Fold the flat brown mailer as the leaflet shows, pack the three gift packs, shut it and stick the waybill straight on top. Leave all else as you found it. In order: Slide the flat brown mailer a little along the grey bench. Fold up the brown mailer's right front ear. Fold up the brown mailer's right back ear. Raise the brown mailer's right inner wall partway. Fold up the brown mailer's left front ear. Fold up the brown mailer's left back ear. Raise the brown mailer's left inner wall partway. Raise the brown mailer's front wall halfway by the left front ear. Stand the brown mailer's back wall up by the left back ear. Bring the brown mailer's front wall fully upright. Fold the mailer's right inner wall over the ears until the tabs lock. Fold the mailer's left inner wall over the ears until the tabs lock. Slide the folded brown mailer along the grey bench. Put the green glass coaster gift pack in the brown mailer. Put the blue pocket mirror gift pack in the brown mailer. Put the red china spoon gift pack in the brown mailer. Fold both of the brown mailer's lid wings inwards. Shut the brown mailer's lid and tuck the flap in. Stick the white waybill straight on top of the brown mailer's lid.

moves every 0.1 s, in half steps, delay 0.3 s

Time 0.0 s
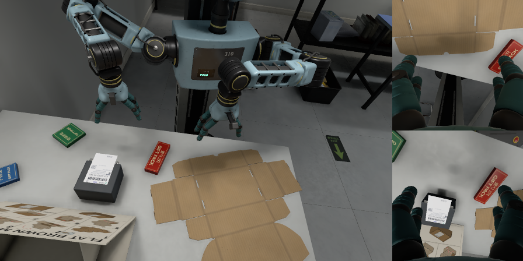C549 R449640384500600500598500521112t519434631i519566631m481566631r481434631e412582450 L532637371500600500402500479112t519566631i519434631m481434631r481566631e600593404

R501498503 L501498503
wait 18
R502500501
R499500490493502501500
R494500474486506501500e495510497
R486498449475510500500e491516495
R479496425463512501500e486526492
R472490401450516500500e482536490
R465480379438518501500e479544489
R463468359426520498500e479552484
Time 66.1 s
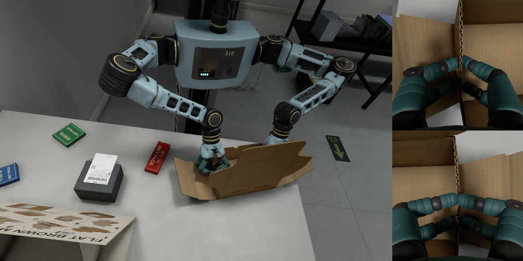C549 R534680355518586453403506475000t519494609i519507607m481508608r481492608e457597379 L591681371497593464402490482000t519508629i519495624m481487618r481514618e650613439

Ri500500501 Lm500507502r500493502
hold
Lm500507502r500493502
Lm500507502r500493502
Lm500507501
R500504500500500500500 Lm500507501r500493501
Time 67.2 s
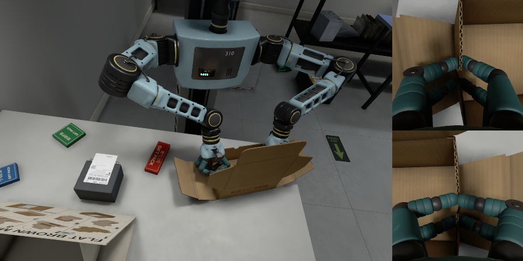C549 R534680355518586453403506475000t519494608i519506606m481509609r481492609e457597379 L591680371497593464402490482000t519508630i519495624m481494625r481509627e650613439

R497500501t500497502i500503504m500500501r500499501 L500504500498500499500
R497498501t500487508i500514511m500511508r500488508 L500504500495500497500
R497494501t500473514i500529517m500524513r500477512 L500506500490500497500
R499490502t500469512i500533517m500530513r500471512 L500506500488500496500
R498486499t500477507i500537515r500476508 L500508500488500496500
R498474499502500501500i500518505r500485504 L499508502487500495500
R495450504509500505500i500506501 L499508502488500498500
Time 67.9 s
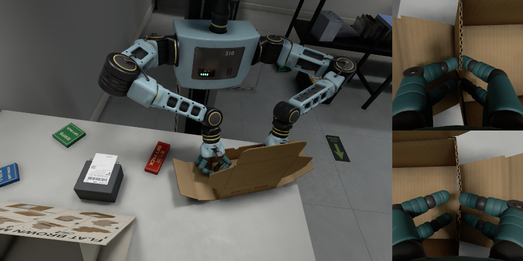C549 R534679355518586453403506475036t519471621i519524619m481526620r481475620e456597379 L591681371498592460402490482000t519508629i519495624m481494625r481509627e650613439

R493430508522500510500 L499508502489500499500
R486418513542500518500 L499506502494500499500
R478418520560498523500
R453432515563498523500 L500506500
R423448504556496519500
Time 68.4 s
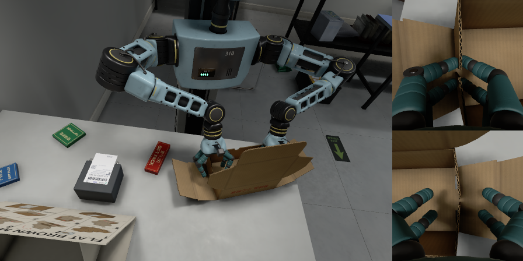C549 R533669356513591461403504476065t519460623i519541624m481539623r481460623e454592381 L591681371500588453402491483000t519508629i519495624m481494625r481509627e651614441

R392468489543498514500e434510521
R370484475529498509500e418514530
R361494468521500507500e412518537
R355498465516500504500e414522542
R354500464516500504500e420524543
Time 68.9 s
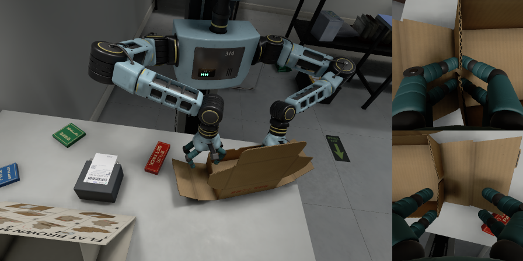C549 R517660356502600494403500475065t519460623i519541624m481540623r481460624e445591385 L591681371500588453402491483000t519508629i519495624m481494625r481509627e651614441

R357504466513500505500
R381526472512500502500
R415550481509500500500
R453574490506500497500
R488582498504500493500
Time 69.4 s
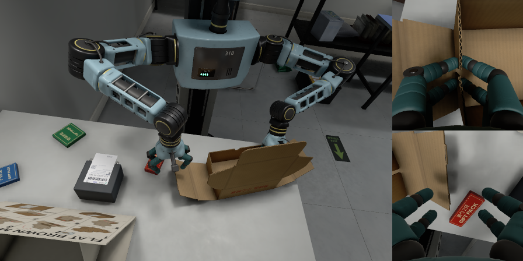C549 R490660349500600505403501475065t519460623i519541624m481540623r481460624e429596393 L591681371500588453402491483000t519508629i519495624m481494626r481509627e651614441

R527556508504500493500
R558518518502502492500
R579486522500502491500e533486477
R589468525499502490500
R590460526497500485500t500500501
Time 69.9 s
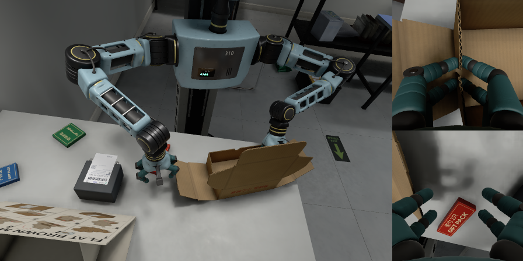C549 R488672349504600509403506475065t519460623i519541624m481540623r481462623e428601392 L591681371500588453402491483000t519508629i519495624m481494626r481509627e651614441

R590458526497500480500r500497501
R590464526495500475500
R592476527495500468500t500499500r500497500
R593494525496500461500r500498500
R591512524496500457500
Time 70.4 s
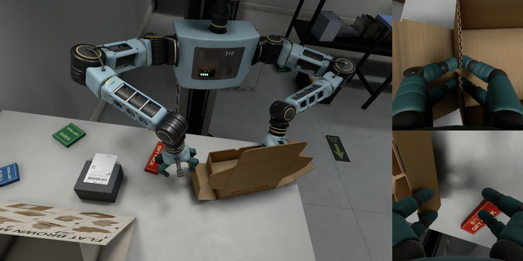C549 R505665353515599507404516476064t519460624i519541624m481540623r481461624e433598390 L591681371500588453402491483000t519508629i519495624m481494626r481509627e651614441

R590526523498500453500e502532492
R588538523500498454500e503538490
R584544521500498462500e516534484
R582548521501498473500
R573544521500500487500
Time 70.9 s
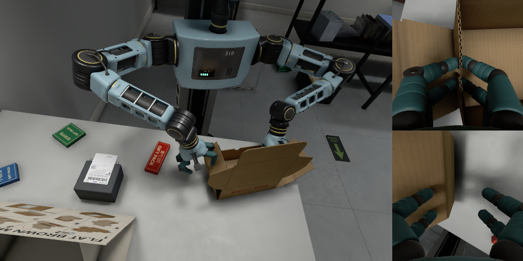C549 R524667358542591505413542475065t519460624i519541624m481540623r481460623e434603388 L591681371500588453402491483000t519508629i519495624m481494626r481509627e651614441

R563538518499500497500
R541526513
hold
R507506504r500500501
Rr500501501
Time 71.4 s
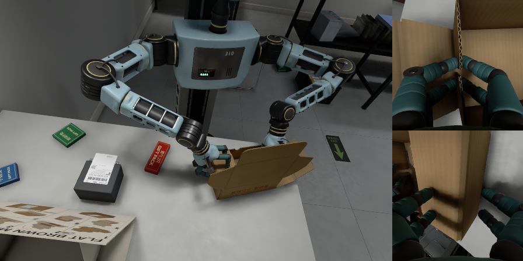C549 R538675361551586506418551474065t519460624i519541624m481540623r481459623e441607383 L591681371500588453402491483000t519508629i519495624m481494626r481509627e651615441

hold
Rr500502501
hold
R500500500499500502500t500505494i500493493m500494493
R500502504497502505500t500507493r500501500 L501504503
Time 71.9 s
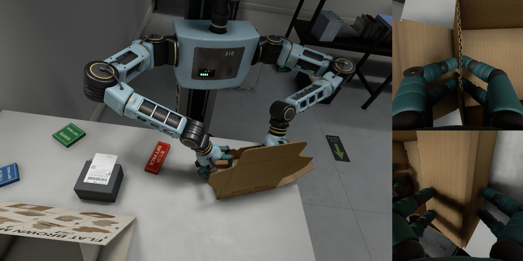C549 R539676362551586506418550474065t519460624i519541624m481540623r481459624e442607383 L591681371500588453402491483000t519508629i519495624m481494626r481509627e651615441

R499506506497502510500t500507493i500493493m500494493
R501514507497502514500t500507494i500494494m500494494 L502502501
R502520505495502518500t500506495i500494495m500494495
R503524504494502519500t500505495i500495495m500494495
R502524501493502521500t500504497i500501501m500501501
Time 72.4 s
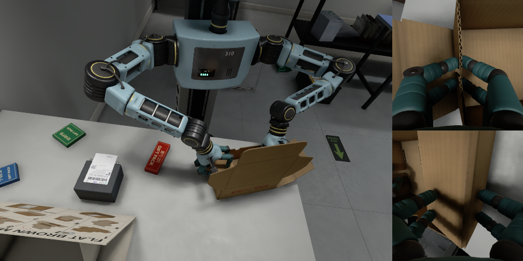C549 R538677362547588505415547474049t519468616i519533616m481533616r481459624e443605382 L591681371500588453402491483000t519508630i519495624m481494626r481509627e651615441

R502524501495502522500t500501500i500500501m500500501r500502500
R500524500494502524500t500502500i500495499m500495499r500510499
R498524499494502524500t500502500i500492496m500492496r500510497
R496522498492502523500
R496522498493502521500t500502499 L499504502
